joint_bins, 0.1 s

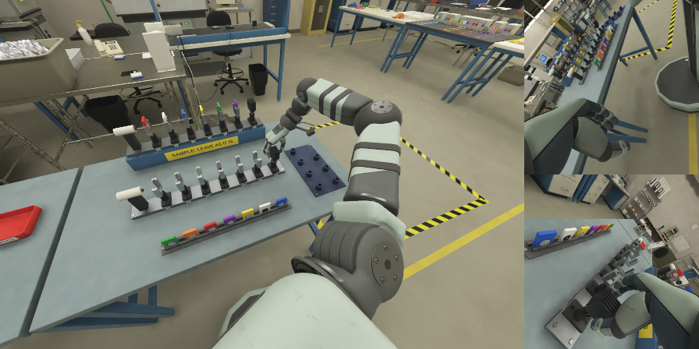R joints 126 65 46 71 64 -50 -149, 468 -427 116, 1 -1 -100, 32 95 -1, 41, tips 12 12 105, 20 66 106, 6 66 106, -8 34 55. L joints 157 26 -90 115 -65 -47 -100, 197 481 159, -8 9 -99, -61 79 12, 30, tips 13 -18 104, 17 -60 105, 3 -60 105, -11 -61 103. Torso joints 713. Base. Head -41 50. Camera 111 -51 601, 48 -42 -77, -66 -75 0

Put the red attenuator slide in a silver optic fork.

133 125 126 126 133 125 126 131 128 129 128 128 128 128 128 128 128 128 128 128 128 128 128 128 128 128 128 93 128 128 128 128 128 128 128 128 128 128 128 128 128 128 128 128 128 128
